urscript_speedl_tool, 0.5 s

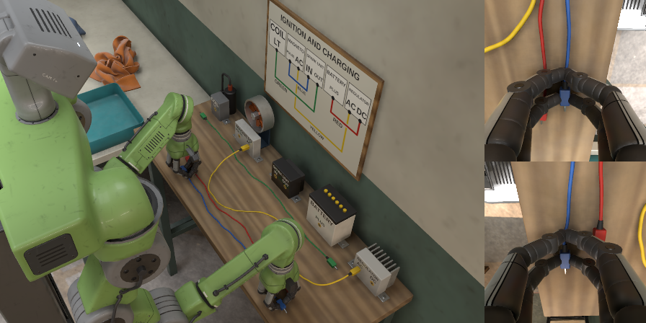R 91 1174 663, 0 100 0, 85 -1 52, 0, tips 19 -4 146, 18 4 147, -18 11 146, -18 -12 146. L -173 1174 1097, 1 100 0, -86 1 -52, 0, tips 18 3 147, 18 -6 147, -18 -12 146, -18 12 146. Base. Camera 1189, 0 72 70, 100 0 0

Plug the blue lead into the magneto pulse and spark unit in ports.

speedl(in_tool([0.001, 0.002, -0.045, 0.00, 0.01, -0.19]), a=5) # right
rq_move(255) # right
set_thumb([0.000, 0.002, -0.002]) # right
set_index([0.000, -0.003, -0.003]) # right
set_middle([0.000, -0.003, -0.003]) # right
set_ring([0.000, 0.003, -0.003]) # right
speedl(in_tool([0.000, -0.002, -0.045, 0.00, 0.01, 0.18]), a=5) # left
rq_move(255) # left
set_thumb([0.000, 0.000, 0.000]) # left
set_index([0.000, 0.000, 0.000]) # left
set_middle([0.000, 0.000, 0.000]) # left
set_ring([0.000, 0.000, 0.000]) # left
set_base([0.000, 0.000, 0.000])
